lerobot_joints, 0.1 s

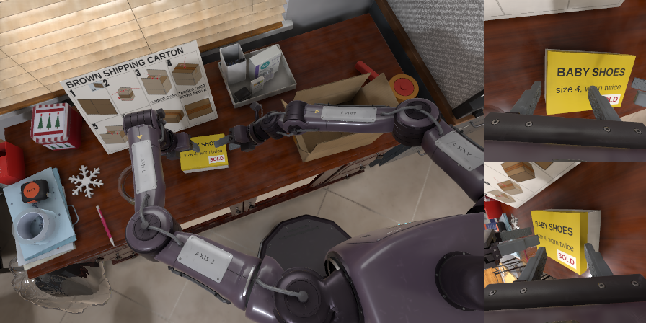R joints 68 -4 -102 56 -25 4 -25, 523 257 93, 14 72 -68, -7 -67 -74, 58. L joints 72 53 -87 58 -72 12 -94, 542 390 86, 1 -26 -97, -16 -95 26, 72. Torso joints 763. Base. Camera 189 297 1065, 26 -8 -96, -28 -96 0
{"right_j1.pos": 68.2, "right_j2.pos": -4.5, "right_j3.pos": -101.6, "right_j4.pos": 56.4, "right_j5.pos": -24.9, "right_j6.pos": 4.0, "right_j7.pos": -25.2, "right_grip.pos": 53, "left_j1.pos": 71.7, "left_j2.pos": 52.8, "left_j3.pos": -86.8, "left_j4.pos": 57.8, "left_j5.pos": -72.3, "left_j6.pos": 11.7, "left_j7.pos": -94.4, "left_grip.pos": 65, "t1.pos": 763.1, "forward.pos": 0.0, "left.pos": 0.0, "turn_left.pos": 0.0}

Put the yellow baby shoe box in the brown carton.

{"right_j1.pos": 67.0, "right_j2.pos": -6.8, "right_j3.pos": -102.6, "right_j4.pos": 52.8, "right_j5.pos": -24.2, "right_j6.pos": 5.0, "right_j7.pos": -26.4, "right_grip.pos": 53, "left_j1.pos": 70.1, "left_j2.pos": 51.9, "left_j3.pos": -87.0, "left_j4.pos": 57.0, "left_j5.pos": -70.6, "left_j6.pos": 11.6, "left_j7.pos": -94.5, "left_grip.pos": 65, "t1.pos": 763.1, "forward.pos": 0.0, "left.pos": -0.1, "turn_left.pos": 0.0}
